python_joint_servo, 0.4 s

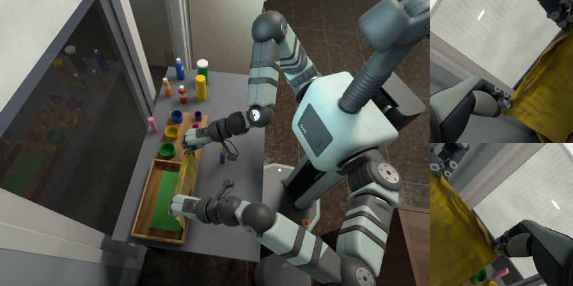R joints 144 1 52 112 68 11 29, 536 -71 274, 33 -9 -94, 90 -25 35, 0, tips 10 34 105, 18 40 105, 3 42 106, -11 39 103. L joints 104 43 92 98 48 14 -66, 613 100 272, 30 -18 -94, -82 46 -34, 0, tips 16 -35 104, 23 -43 106, 4 -39 104, -10 -38 102. Torso joints 727. Base. Camera 576 306 971, -16 -47 -87, -95 30 1
right.servo_j([2.518, 0.016, 0.915, 1.953, 1.184, 0.193, 0.498])
right.gripper.move(0.000)
right.move_thumb(0.010, 0.034, 0.105)
right.move_index(0.018, 0.040, 0.105)
right.move_middle(0.003, 0.042, 0.106)
right.move_ring(-0.011, 0.039, 0.103)
left.servo_j([1.812, 0.744, 1.610, 1.708, 0.844, 0.237, -1.149])
left.gripper.move(0.000)
left.move_thumb(0.016, -0.035, 0.104)
left.move_index(0.023, -0.043, 0.106)
left.move_middle(0.004, -0.039, 0.104)
left.move_ring(-0.010, -0.038, 0.102)
torso.move(0.727)
base.move(0.000, 0.000, 0.000)

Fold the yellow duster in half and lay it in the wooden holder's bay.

right.servo_j([2.486, 0.026, 0.880, 1.902, 1.150, 0.216, 0.445])
right.move_thumb(0.015, 0.058, 0.095)
right.move_index(0.016, 0.029, 0.100)
right.move_middle(0.004, 0.034, 0.102)
left.servo_j([1.801, 0.699, 1.592, 1.625, 0.810, 0.222, -1.186])
left.move_thumb(0.015, -0.053, 0.096)
left.move_index(0.017, -0.030, 0.100)
left.move_middle(0.004, -0.034, 0.102)
left.move_ring(-0.010, -0.039, 0.102)
